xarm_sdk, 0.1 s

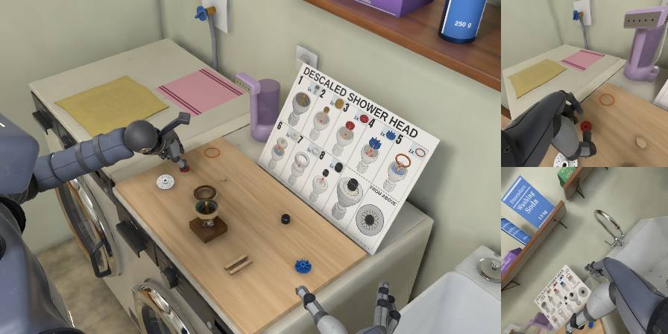R 457 -273 316, 50 86 -10, 86 -51 -7, 96, tips 15 -12 123, 21 106 124, 4 106 125, -13 107 122, -28 104 102. L 556 400 60, 41 -16 -90, -37 -93 0, 20, tips 17 -22 106, 17 -72 107, 6 -43 74, -10 -40 66, -22 -39 60. Camera 89 -569 930, 44 63 -64, 82 -57 0
right.set_servo_cartesian([457.4, -272.7, 315.5, -145.9, -83.3, 25.4])
right.set_gripper_position(850)
right.move_thumb(15.0, -12.0, 123.1)
right.move_index(21.1, 105.6, 124.2)
right.move_middle(3.9, 106.3, 125.3)
right.move_ring(-12.5, 106.7, 121.6)
right.move_little(-28.1, 104.3, 102.2)
left.set_servo_cartesian([556.0, 399.6, 59.7, 179.8, -26.1, -21.5])
left.set_gripper_position(179)
left.move_thumb(17.1, -22.4, 106.0)
left.move_index(16.8, -72.0, 107.5)
left.move_middle(6.2, -43.2, 74.0)
left.move_ring(-10.1, -40.2, 65.9)
left.move_little(-21.7, -39.0, 59.8)

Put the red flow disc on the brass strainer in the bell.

right.set_servo_cartesian([457.4, -272.8, 315.5, -146.0, -83.3, 25.5])
left.set_servo_cartesian([556.4, 401.8, 53.6, 179.8, -26.0, -21.7])
left.move_thumb(17.1, -22.4, 106.8)
left.move_middle(6.2, -43.2, 74.1)
left.move_ring(-10.2, -40.2, 65.8)
left.move_little(-21.2, -39.1, 59.1)
